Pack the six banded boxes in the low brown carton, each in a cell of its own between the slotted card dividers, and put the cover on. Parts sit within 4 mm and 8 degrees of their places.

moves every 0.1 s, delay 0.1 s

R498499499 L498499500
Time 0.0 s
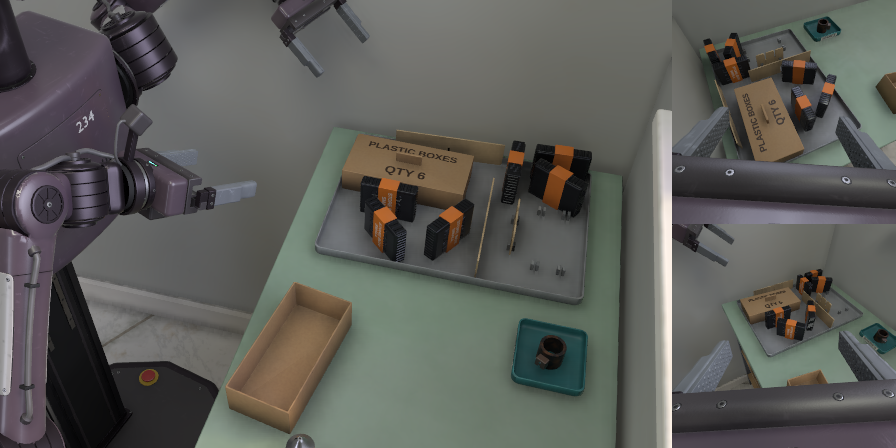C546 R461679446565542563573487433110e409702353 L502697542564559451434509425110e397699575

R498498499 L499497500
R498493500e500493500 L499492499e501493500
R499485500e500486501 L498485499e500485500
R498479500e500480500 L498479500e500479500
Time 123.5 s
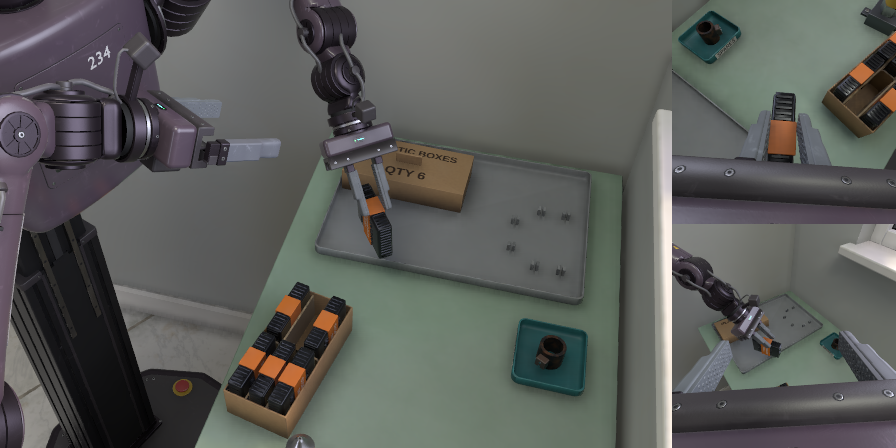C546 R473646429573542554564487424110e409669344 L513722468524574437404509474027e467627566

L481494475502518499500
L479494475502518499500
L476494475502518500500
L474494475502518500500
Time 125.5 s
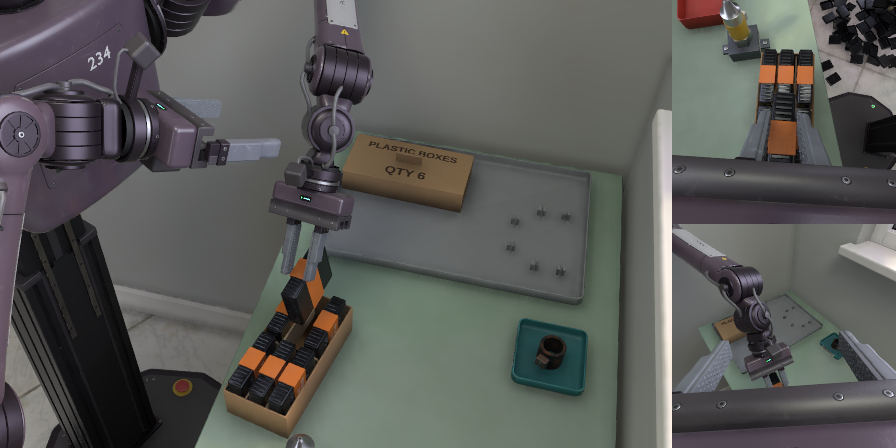C546 R473646429573542554564487424110e410669344 L484721434480579442411510545027e496650547

L497512498e504503495
L499514500
L498515501
L499512500
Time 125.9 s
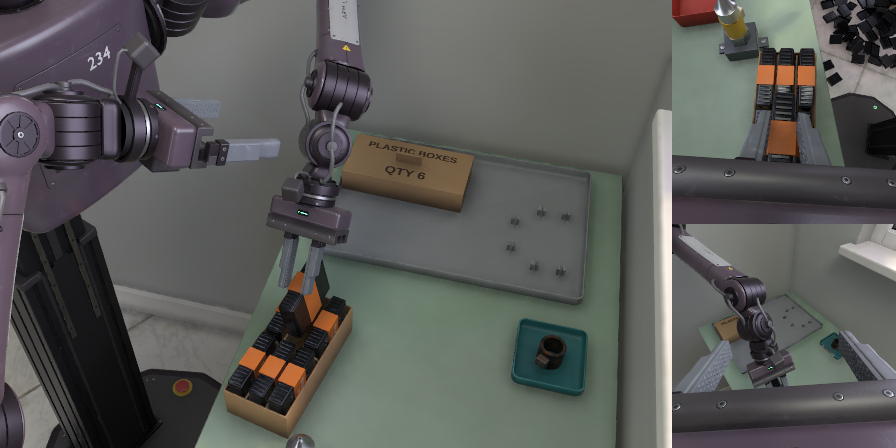C546 R473646429573542554564487424110e410669344 L483727433480579442411510545027e497652546

L499508500
L497505501
L496503501
L496502501
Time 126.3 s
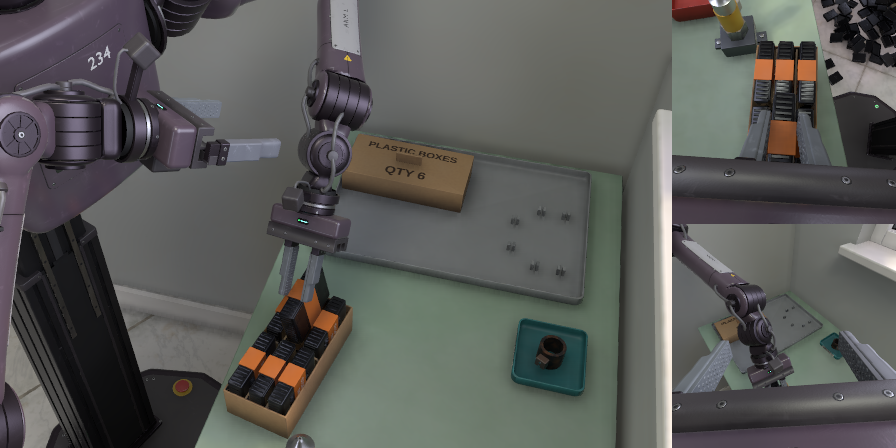C546 R473646429573542554564487424110e410669344 L483730433480579442411510545027e497653545

L497502500
L499502497501500501500
L500502495502500503500
L502502495501500504500
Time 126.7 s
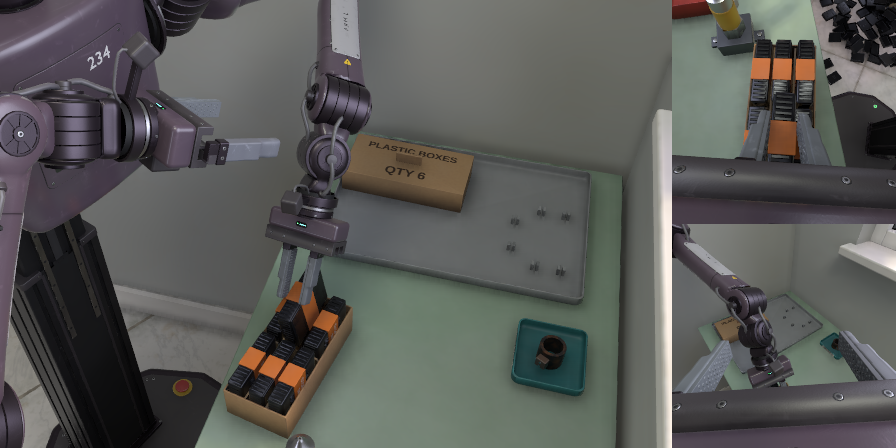C546 R472646429573542554564487424110e410669344 L483731432478579443411508545027e498654544

L502502498500500505500
L503504501498499506500
L503506503497499506500
L502511504496500505500
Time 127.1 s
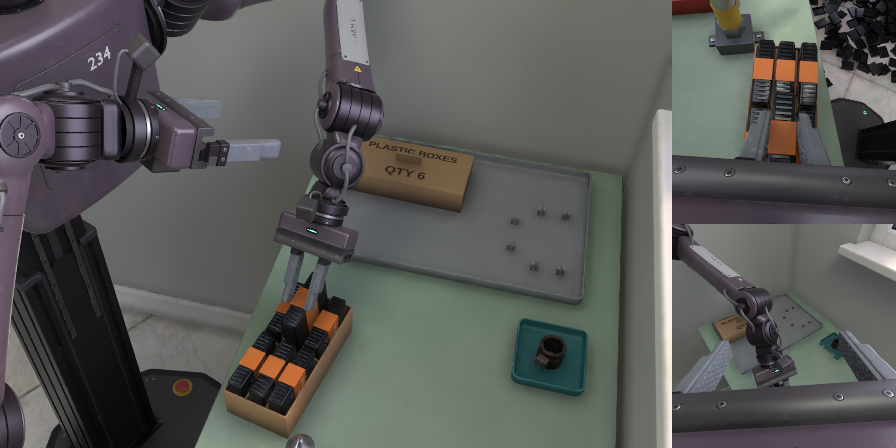C546 R473646429573542554564487424110e410669344 L485734432472576441410501544027e498655544

L501515504495500503500
L500516503496500501500
L500514502498500501500
L499510501
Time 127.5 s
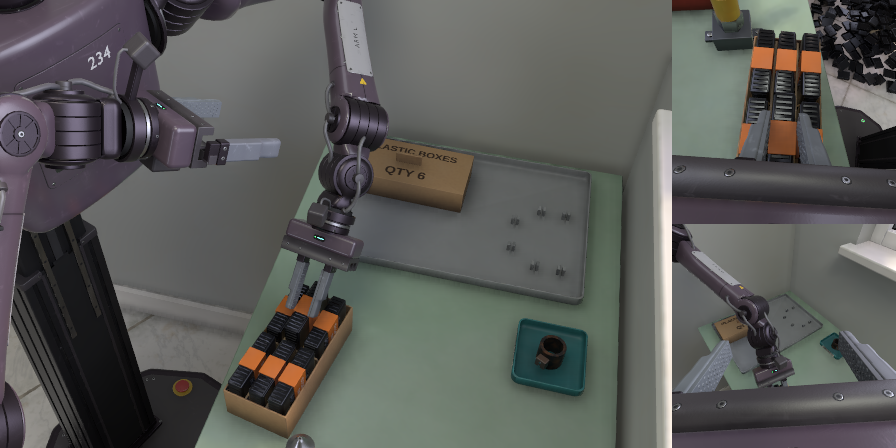C546 R473646429573542554564487424110e410669344 L485740434469571437410500544027e497657544

L499506500
hold
hold
L498499500
hold
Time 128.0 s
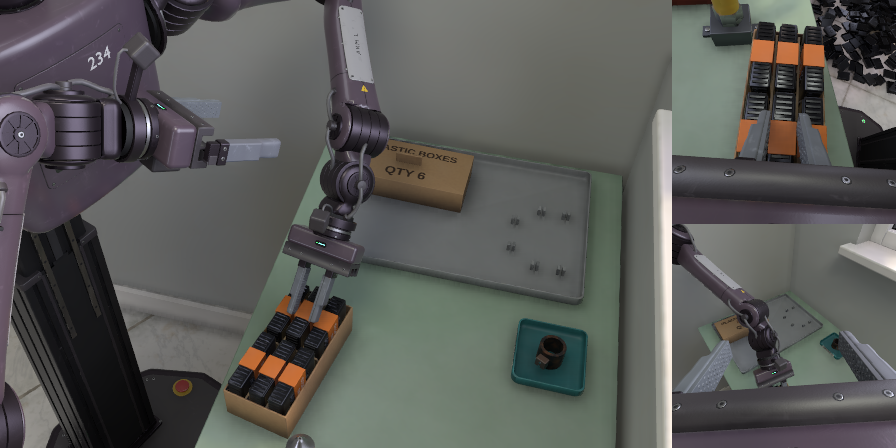C546 R473646429573542554564487424110e410669344 L485742434469571437410500544027e497657544

L498499500499500500510
L498499500499500500505
L499499500
hold
hold
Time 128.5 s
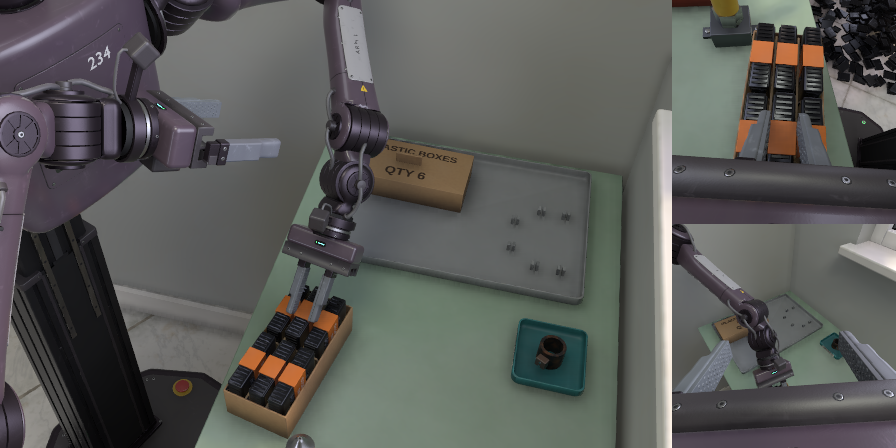C546 R473646429573542554564487424110e410669344 L485742434469570436410500544032e497657544

hold
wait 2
L499485502500499500496
L501473507500496500500
L506480518501491499496
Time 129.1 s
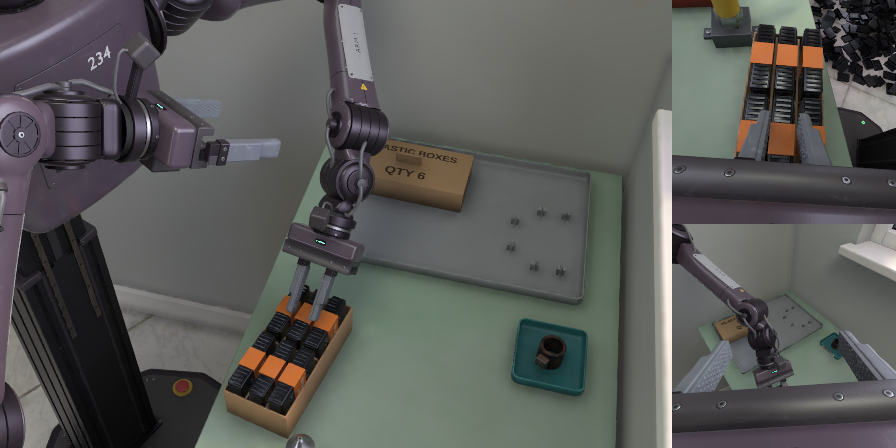C546 R473646429573542554564487424110e410669344 L486738434470570436410500543028e495654547

L510492529500485499500
L513498534500483500500
L513499535500482500500
L513499534500482500500
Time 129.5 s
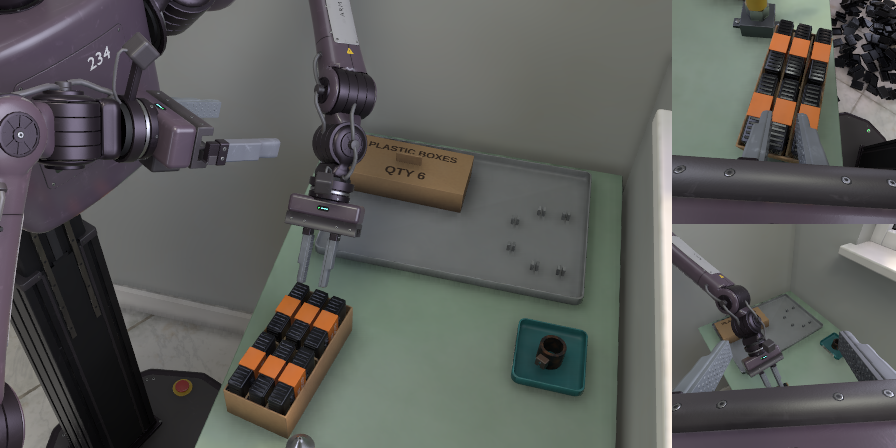C546 R472646429573542554564487424110e410669344 L491734447485571431402500522024e485641558

L513500534500482500500
L513500534500483500500
L513499535500483500500e479479509
L513499536500482500500
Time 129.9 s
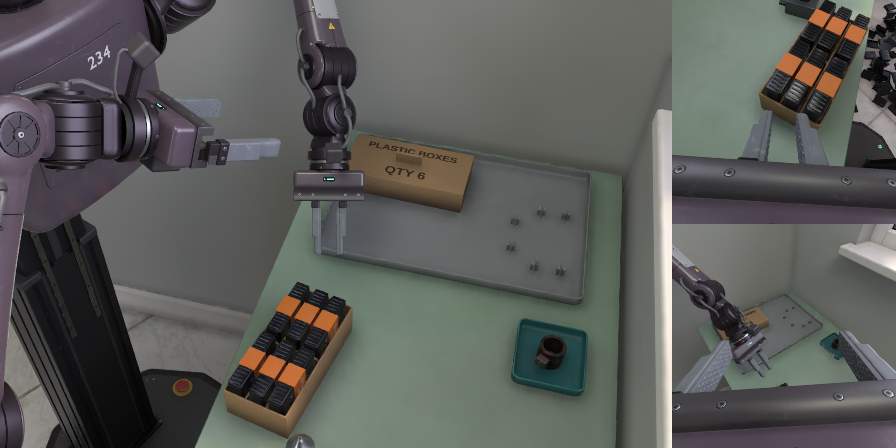C546 R473646429573542554564487424110e409669344 L497734463504571430400500494024e475630563

L513499536499482499500
L513500536500482499500
L513500535500482500500
L513500535500483500500
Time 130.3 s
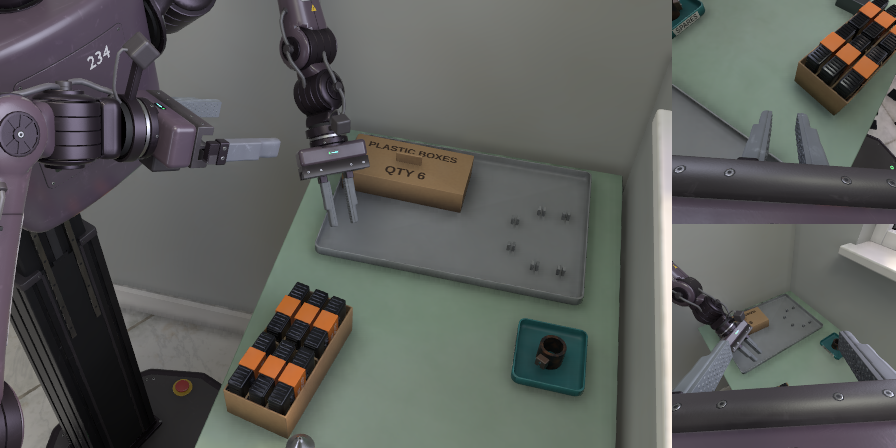C546 R472646429573542554564487424110e409669344 L504734479524571434406500467024e468621565

L512500537500483500500
L512499537500482500500e487492502
L513499537500482500500e486494503
L513499537500482499500
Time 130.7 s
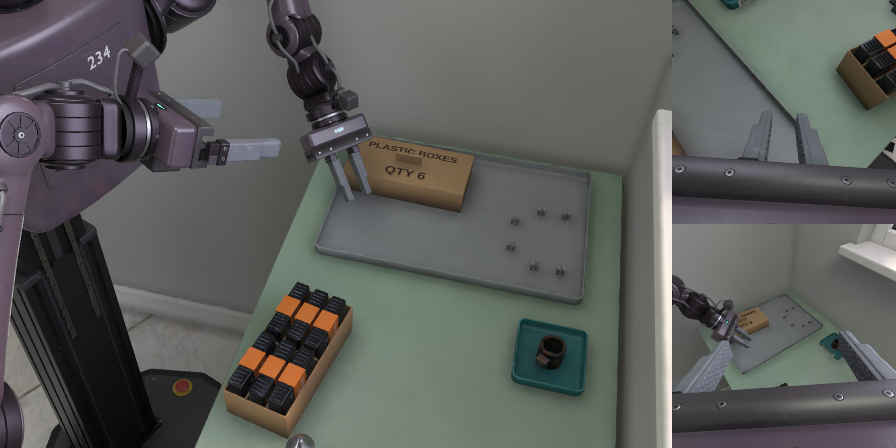C546 R473646429573542554564487424110e409669344 L510734496541571442418500442024e462617565

L512499537500482499500
L512499537500482500500
L512500537500482500500
L512500537500483500500
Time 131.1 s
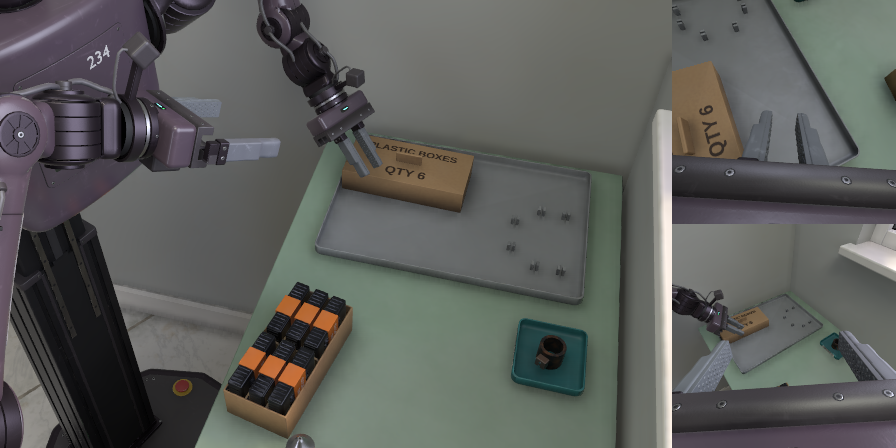C546 R473646429573542554564487424110e409669344 L516734512555571455437500422024e459615566

L511499538501483500500e490499502
L511500537501482500500
L510503535500483499500
L508507528500487499500
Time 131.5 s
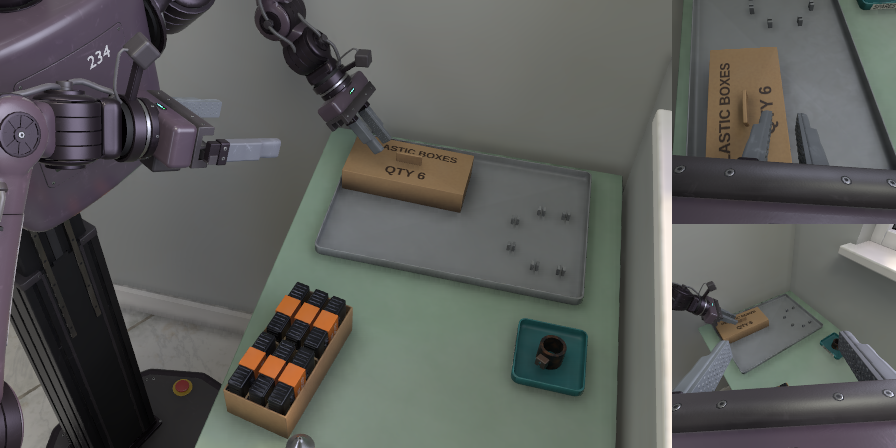C546 R472646429573542554564487424110e409669344 L521735529565571472460500408024e456615566

L505510519500491500500
L502506509
L500501502
hold
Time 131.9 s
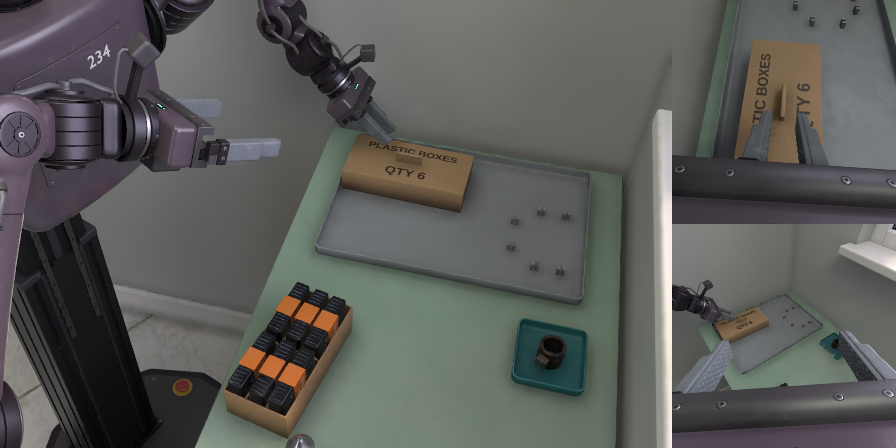C546 R473646429573542554564487424110e409669344 L524738537568571479471500404024e457617567

hold
hold
L498499500500499500500
L502501499
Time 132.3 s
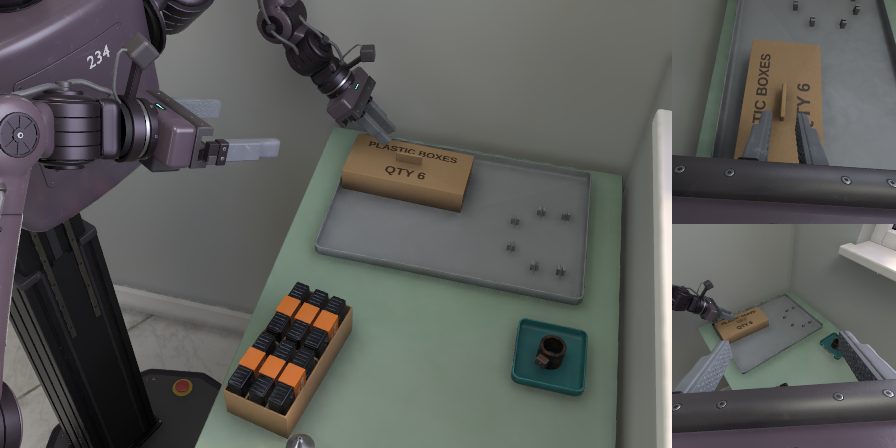C546 R472646429573542554564487424110e409669344 L523738536568571479471500404024e457617567

L508504497
L513507496
L517509495
L516513495
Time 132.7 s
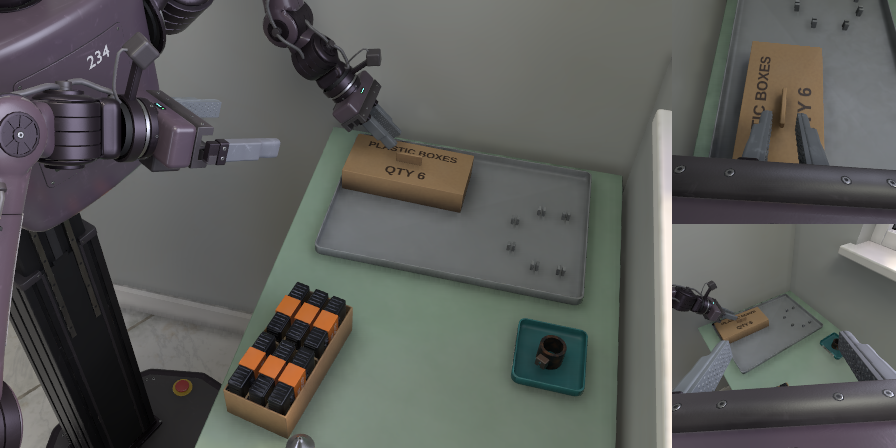C546 R473646429573542554564487424110e409669344 L528741535568571480471500404024e461622567

L512519496
L508518497500500500493
L503511498
L500504499
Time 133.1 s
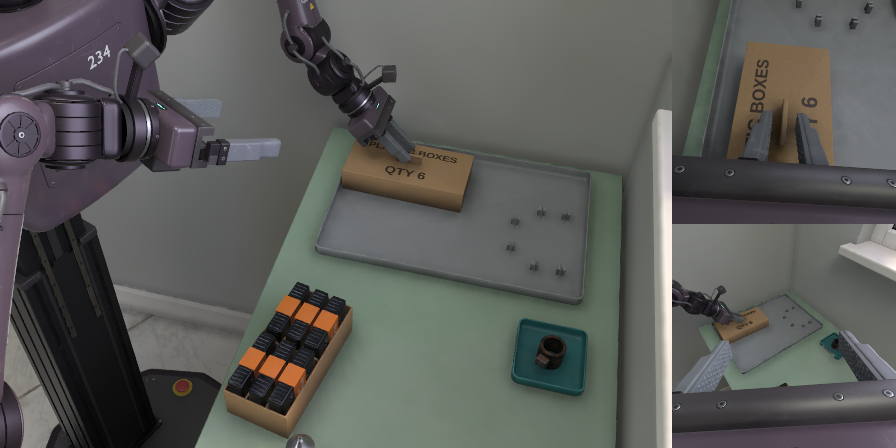C546 R473646429573542554564487424110e409669344 L534748534568571479471500404024e468628566

hold
L498498500500500500493
hold
L499499500500500500497
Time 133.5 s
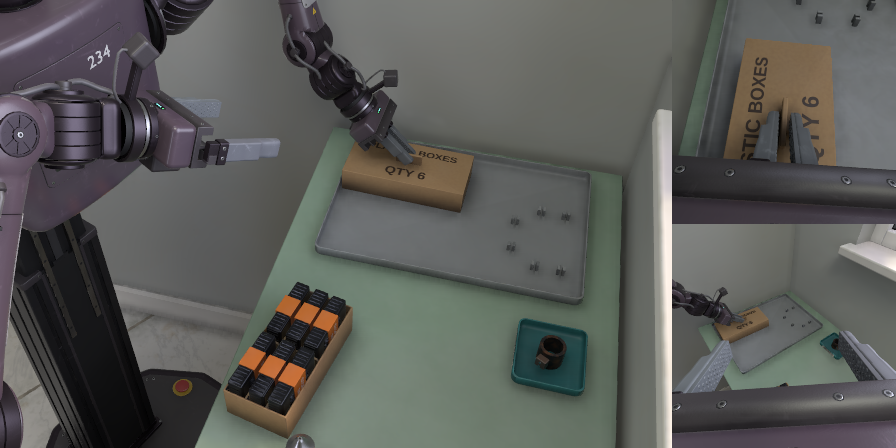C546 R472646429573542554564487424110e409669344 L534749533568571480471500404009e468628566

hold
L499499500500500500497
hold
hold
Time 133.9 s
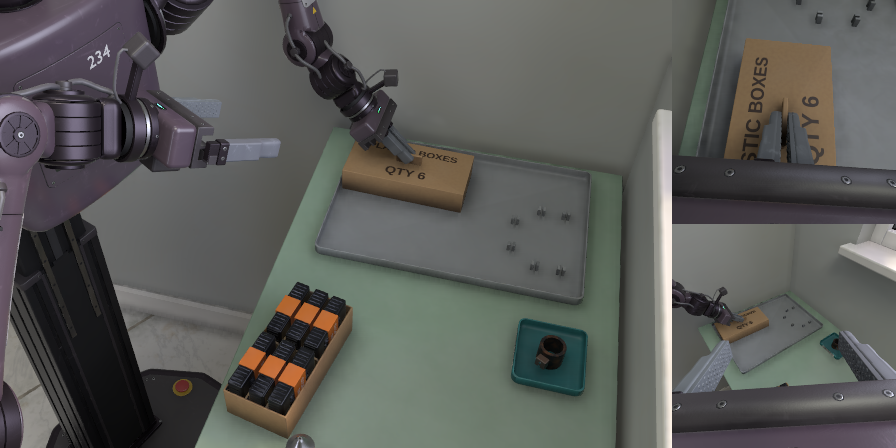C546 R473646429573542554564487424110e409669344 L534749533567571479471500404005e468628566

L499484500500500500504e485490504
L497469498
L491465488500506500500
L484469478500513500500
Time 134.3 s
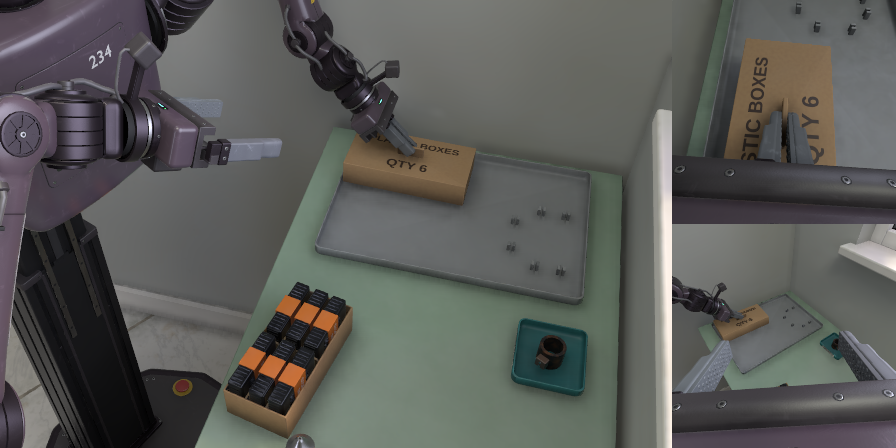C546 R473646429573542554564487424110e409669344 L533740533567571479470500405005e460621567

L481479471500516500500
L480490469500517501500
L479494468500518501500e498495498
L478494468500519501500e499496498
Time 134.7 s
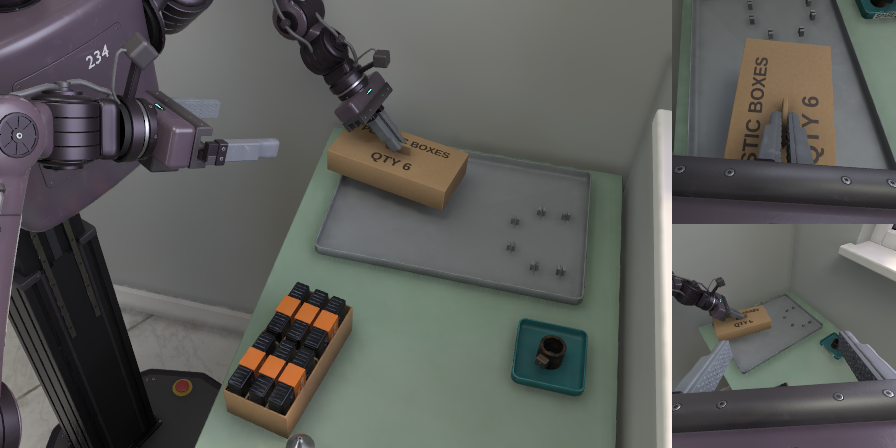C546 R473646429573542554564487424110e409669344 L525733520559572463447500415005e457615566

L477494469500518501500e501496498
L477494469500518501500
L477494468499518501500
L477494469500518501500
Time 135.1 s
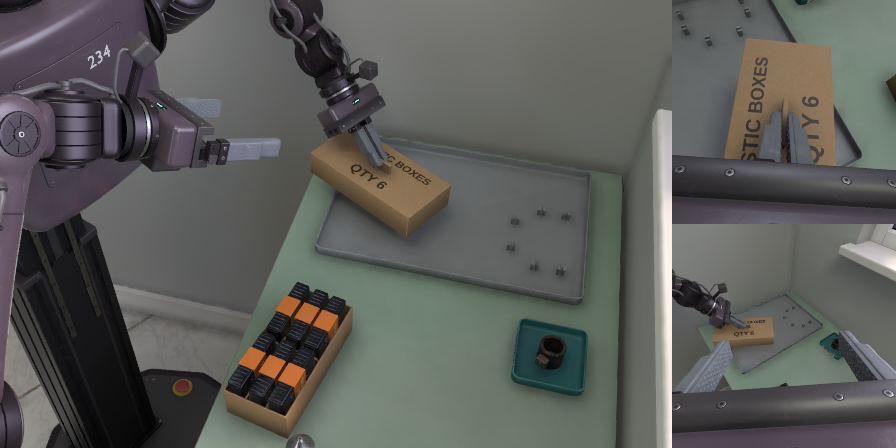C546 R472646429573542554564487424110e409669344 L516730506545573448426499433005e458613565

L478494469500519500500
L477494470500519501500
L477493470500518501500
L476493469499518501500e506504500
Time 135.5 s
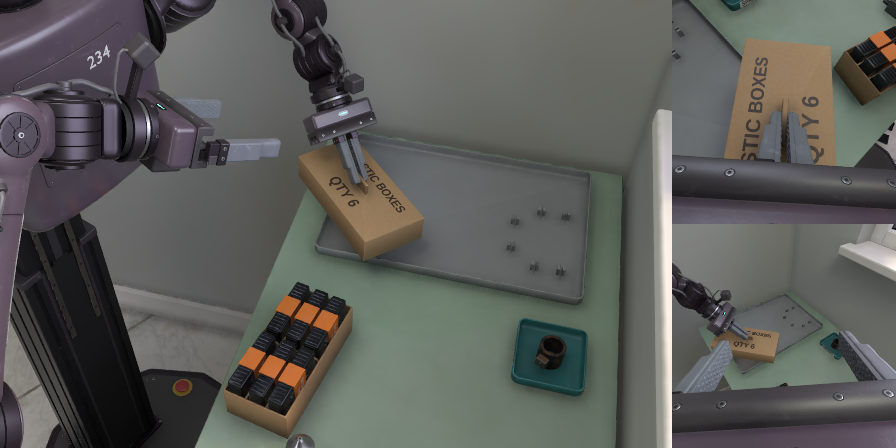C546 R473646429573542554564487424110e409669344 L506728492528573438410498457005e460611564

L476494470500518501500
L477494471500518501500
L477494471500518501500
L476494470500518501500
